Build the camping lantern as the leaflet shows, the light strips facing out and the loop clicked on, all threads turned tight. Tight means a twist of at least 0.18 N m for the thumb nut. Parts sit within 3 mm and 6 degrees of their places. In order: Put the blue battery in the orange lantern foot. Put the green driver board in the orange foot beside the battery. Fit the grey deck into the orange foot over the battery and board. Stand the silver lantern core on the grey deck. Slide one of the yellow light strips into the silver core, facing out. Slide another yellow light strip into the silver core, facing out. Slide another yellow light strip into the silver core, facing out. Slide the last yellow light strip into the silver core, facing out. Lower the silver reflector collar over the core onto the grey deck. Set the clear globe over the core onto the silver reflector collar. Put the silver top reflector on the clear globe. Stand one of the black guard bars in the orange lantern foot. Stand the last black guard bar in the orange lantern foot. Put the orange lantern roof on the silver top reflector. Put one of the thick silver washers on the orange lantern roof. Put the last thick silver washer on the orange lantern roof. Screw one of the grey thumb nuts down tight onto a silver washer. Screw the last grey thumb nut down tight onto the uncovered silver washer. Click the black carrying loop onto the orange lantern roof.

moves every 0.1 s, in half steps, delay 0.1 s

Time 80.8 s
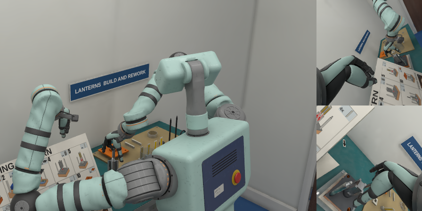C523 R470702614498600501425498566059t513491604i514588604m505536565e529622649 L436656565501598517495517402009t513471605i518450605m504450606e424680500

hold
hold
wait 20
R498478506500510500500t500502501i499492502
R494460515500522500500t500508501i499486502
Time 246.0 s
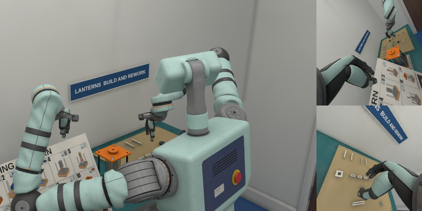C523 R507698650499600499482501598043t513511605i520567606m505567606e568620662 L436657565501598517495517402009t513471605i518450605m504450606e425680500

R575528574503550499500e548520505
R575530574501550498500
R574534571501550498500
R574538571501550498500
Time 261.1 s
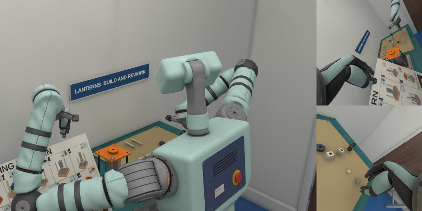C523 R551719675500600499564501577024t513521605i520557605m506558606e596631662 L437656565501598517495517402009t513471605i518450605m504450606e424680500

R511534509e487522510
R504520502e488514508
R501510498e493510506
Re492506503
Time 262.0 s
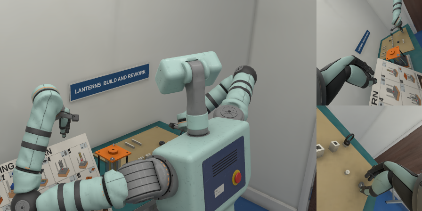C523 R554728679500600500568500574024t513521605i520557605m506558606e595637664 L436656565501599517495517402009t513471605i518450605m504450606e424680500

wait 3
R499496497
hold
hold
R501498498
hold
R501498498t500499500i500502500m500501500
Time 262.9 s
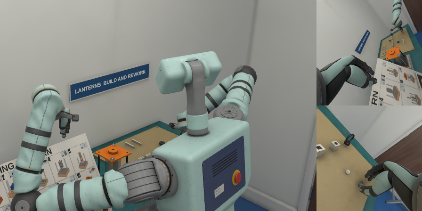C523 R554728679500600500568500573024t513521605i520557605m506558606e595637664 L436656565501599517495517402009t513471605i518450605m504450606e424680500

R502508496
R502518496m500501500
R502518496e488514508
R501514498e493514506
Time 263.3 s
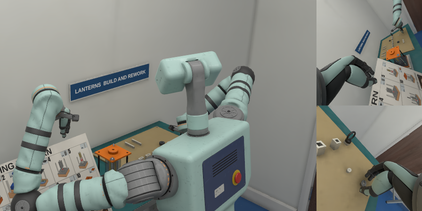C523 R554732679500600500568500574027t513520605i520559605m506559606e593639665 L436656565501599517495517402009t513471605i518450605m504450606e424680500

R503508499e494508504
R503504499e497506503
hold
R501498498
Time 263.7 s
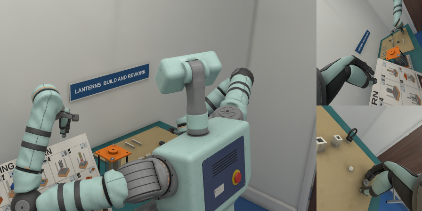C523 R554734679500600500568500574027t513520605i520559605m506559606e593640666 L436656565501599517495517402009t513471605i518450605m504450606e424680500

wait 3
Rt500506500i500495500m500494500
hold
Rt500506500i500495500m500494500
Rt500506500i500495500m500494500
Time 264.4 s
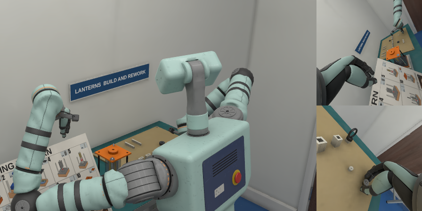C523 R554734679500600500568500574018t513525605i520555605m506554606e593640666 L436656565501599517495517402009t513471605i518450605m504450606e424680500

Rt500505500i500495500m500494500
Rt500501499i500495500m500499499
Rt500504499i500499500m500497499
Rt501509497i499498499m499496498
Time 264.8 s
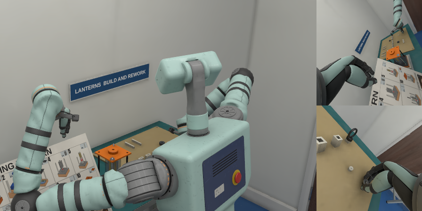C523 R554734679500600500568500574013t513526605i521551606m506551606e593640666 L436656565501599517495517402009t513471605i518450605m504450606e424680500

Rt501510497
Ri499497498
Rt500508498i499495498m500496498
hold
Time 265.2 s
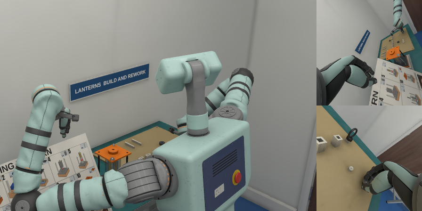C523 R554734679500600500568500574011t513528604i520553605m505550606e593640666 L436656565501599517495517402009t513471605i518450605m504450606e424680500

Ri499495499
R501492498
R501486498
R499476497
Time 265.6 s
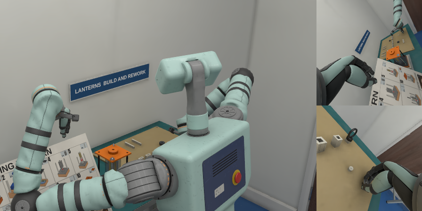C523 R554733679500600500568500574011t513528605i520552605m505550605e594640666 L436656565501599517495517402009t513471605i518450605m504450606e424680500

R496464494
R482450486501492498500
R462436473501478498500
R442432462500468500500
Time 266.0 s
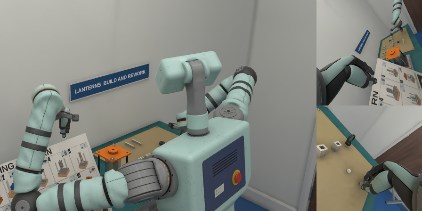C523 R551724677500600500564500577011t513528605i520552605m505550605e595636664 L437656565501599517495517402009t513471605i518450605m504450606e424680500

R430436455500464500500
R426442450500462500500
R422448449500462500500
R418452447500464500500
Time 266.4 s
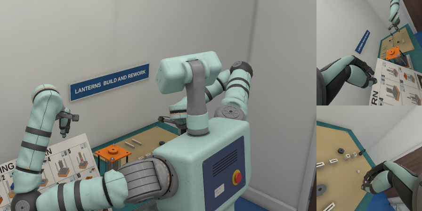C523 R535711667500600501540499592011t513528605i520552605m505550605e586631665 L436657565501599517495517402009t513471605i518450605m504450606e424680500

R416456446498464499500e422466499
R416460446497464501500
R415464446499464502500
R415464446499464502500
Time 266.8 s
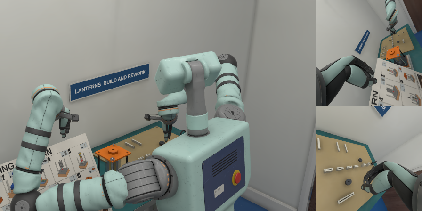C523 R516702655500600500514500599011t513528605i520552605m505550605e569624664 L436657565501599517495517402009t513471605i518450605m504450606e424680500

R415466446499464502500
R415470444499464502500
R414472443499464502500
R413474445499462502500
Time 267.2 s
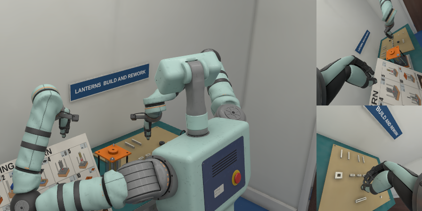C523 R497695643500600501486499599011t513528605i520552605m505550605e552620659 L436657565501599517495517402009t513471605i518450605m504450606e424680500

R412478447497460501500
R416482448497460501500
R421486451499460502500
R436496461499468502500t500508498m500497500
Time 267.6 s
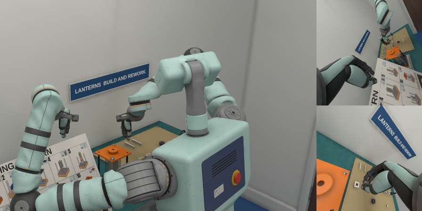C523 R478691631501600500457500590011t513528605i520552605m505550605e539619654 L436657565501599517495517402009t513471605i518450605m504450606e424680500

R462508477499482502500
R482514490
R496512498
R502506501
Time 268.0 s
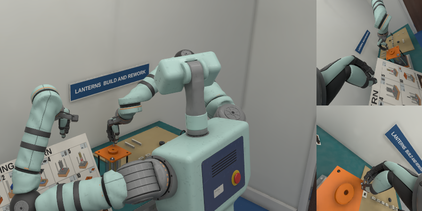C523 R470694626501600500447500585011t512528605i520552605m505550606e534621652 L436657565501599517495517402009t513471605i518450605m504450606e424680500

hold
hold
R502498501
hold
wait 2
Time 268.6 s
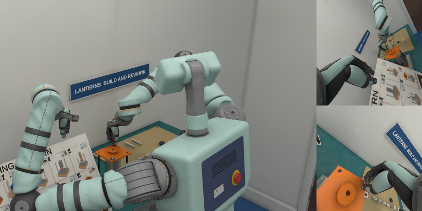C523 R470694626500600500447500585011t512528605i520552605m505550606e534622652 L436657565501598517495517402009t513471605i518450605m504450606e424680500

hold
hold
R504498500
hold
R504498502m500496498
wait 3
R503498499506500501500
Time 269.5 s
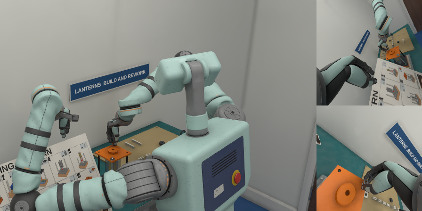C523 R470695626500600500447500585011t512528605i520552605m506550606e534622653 L436657565501599517495517402009t513471605i518450605m504450606e424680500

R503498499512500498500
R503500497512500498500
R503500497509500500500
hold
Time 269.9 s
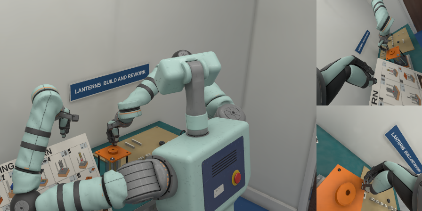C523 R470695626501600507447495585011t512528605i520552605m506550606e531620650 L436657565501598517495517402009t513471605i518450605m504450606e424680500

R504498502501500498500
R504496502
hold
hold
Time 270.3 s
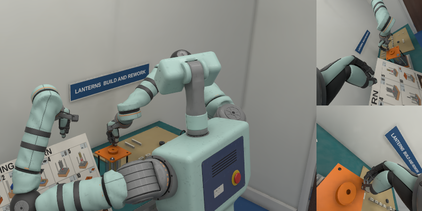C523 R470695626502600508447494584011t512528605i520552605m506550606e531620649 L436657565501599517495517402009t513471605i518450605m504450606e424680500

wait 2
R502498501497500501500
R504500502496500500500
R504502502
R503504499498500499500
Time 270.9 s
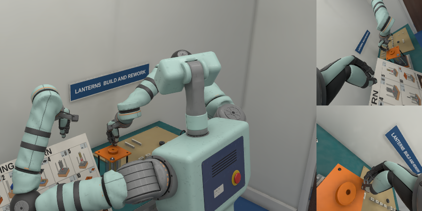C523 R470695626502600506447496585011t512528605i520552605m506550606e532621650 L436657565501598517495517402009t513471605i518450605m504450606e424680500

R503504499
R503502499
hold
hold
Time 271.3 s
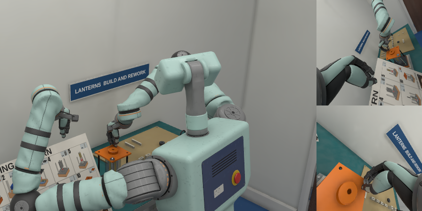C523 R470696626502600505447497585011t512528605i520552605m506550606e532621650 L436657565501598517495517402009t513471605i518450605m504450606e424680500

Rt502506498i500497499
Rt501502500i500499500m500499500
Rt500499500i500501500m500501500
R502498501t500498500i500501500m500501500
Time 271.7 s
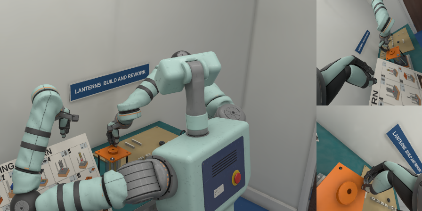C523 R470696626502600505447497585012t512528605i520553606m506551607e532621650 L436657565501598517495517402009t513471605i518450605m504450606e424680500

R502486501t500497500i500502500m500502500
R503474499t500497500i500502500m500502500
R503470499t500495500i500505500m500507499
R504472500
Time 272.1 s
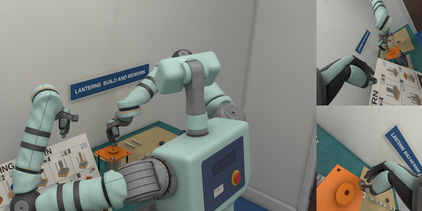C523 R470693626502600505447497585017t512525605i520555606m506553606e532620650 L436657565501599517495517402009t513471605i518450605m504450606e424680500

R504478500i500502500m500504499
R502486501t501499500
hold
hold
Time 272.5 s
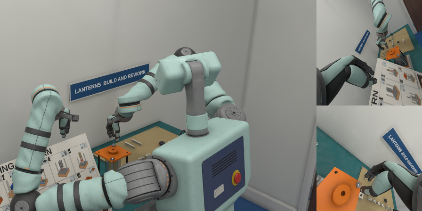C523 R470690626502600505447497585024t512521605i520558606m506558605e534617650 L436657565501598517495517402009t513471605i518450605m504450606e424680500

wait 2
Rt500496501i500505501m499496498
Rt500487502i498515502m498486489
Rt500477500i495524500m499481475
Rt500474498i495525498m500484466
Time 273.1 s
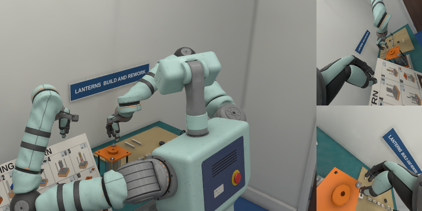C523 R470690626502600505447497585032t513513606i519568607m504548598e534617650 L436657565501598517495517402009t513471605i518450605m504450606e424680500

Rt500480497i494517497m501492470
hold
hold
Rm500500497
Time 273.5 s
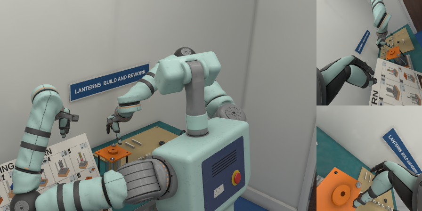C523 R470690626502600505447497585059t513491604i513588604m505536564e534617650 L436657565501598517495517402009t513471605i518450605m504450606e424680500

hold
hold
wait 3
R514492508499510502500t500502501i500492502
R529488519499522502500t500508501i500486502
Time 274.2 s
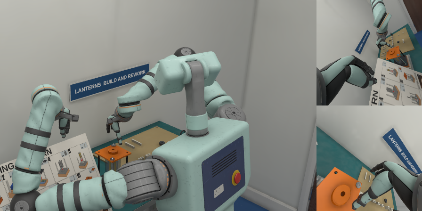C523 R471689627502600505449496586059t512490603i513587604m505537562e535617650 L436657565501598517495517402009t513471605i518450605m504450606e424680500

R548496536497538501500t500511501i500484501
R564508549497552501500t500511501i500488500
R571520557498556499500t500509501i500489500
R575526559500554500500t500506499i500495500
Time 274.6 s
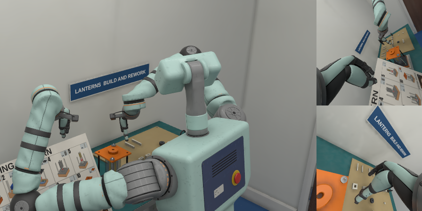C523 R481690635502600503477498597040t513501606i513571605m505537562e539617652 L436657565501598517495517402009t513471605i518450605m504450606e424680500

R575532559499554502500t500504498i500495500
R573536558499552502500t500506499i500497500
R571540557500550500500t500509500
R570544554500550500500t500502500i500496500
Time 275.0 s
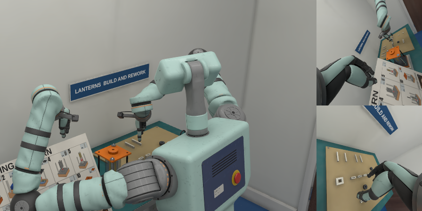C523 R499699650501600501521499598028t513510605i513565605m505537562e550622660 L436657565501598517495517402009t513471605i518450605m504450606e424680500

R567548551499550502500t500505500i500492499m500500498
R564552549499546502500t500503500i500500499m500500501e537548529
R560558548500544500500i500499500m500500501e532552527
R553564543502542501500t500502500i500504501e524546521
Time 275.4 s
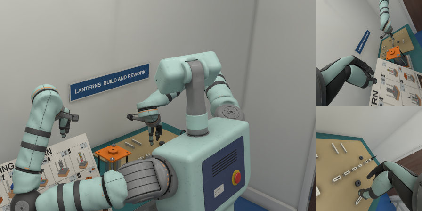C523 R513711661501600500555500584023t513514605i513562605m505536562e559631666 L436656565501598517495517402009t513471605i518450605m504450606e425680500

R540566528502532501500
R525562517502518501500
R514546508500508500500
R506530501
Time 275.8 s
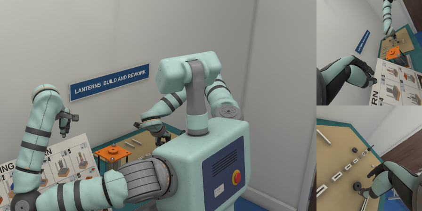C523 R519725666500600500568500573023t513515605i513564606m505536562e560640669 L436657565501599517495517402009t513471605i518450605m504450606e424680500

R503516499
R501508498
R501504498
hold
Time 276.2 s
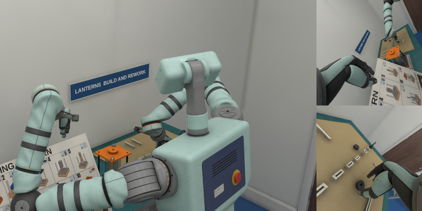C523 R519728666500600500568500573023t513515605i513564606m505536562e559642669 L436656565501599517495517402009t513471605i518450605m504450606e424680500

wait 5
R501496498
hold
hold
hold
R501508498
R501520498
